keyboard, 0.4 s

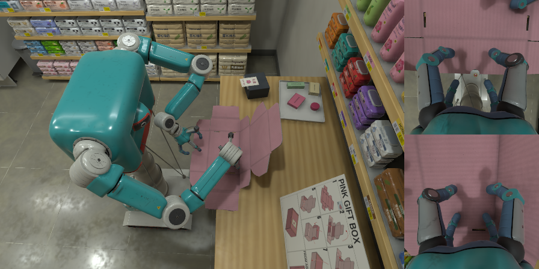R 74 1004 516, 3 92 39, 64 28 -72, 69, tips 0 -42 123, 42 0 123, 0 41 122, -41 0 123. L -86 997 585, 50 87 -4, 57 -36 -74, 80, tips 0 47 123, 46 0 123, 0 -47 123, -46 0 123. Base. Camera 1891, -4 84 54, 100 5 0

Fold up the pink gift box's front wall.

R> f13 middle 0 0 1 L> d18 f29 s3
